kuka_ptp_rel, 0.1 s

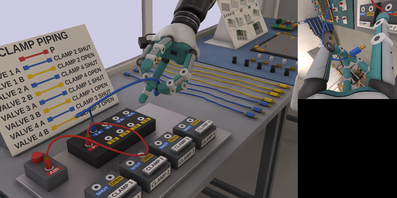R joints -25 17 130 76 51 110, 379 357 269, -15 76 -63, -86 -41 -29, 1, tips 0 -11 133, 100 -33 140, 6 6 133, -5 5 134, -89 -29 145. Torso joints 802. Base. Camera -1 843 558, 57 -69 -45, -77 -64 -1

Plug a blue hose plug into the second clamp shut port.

PTP_REL {A1 -1.37, A2 3.51, A3 0.08, A4 5.51, A5 0.32, A6 -4.78}
GRIP(0.0)
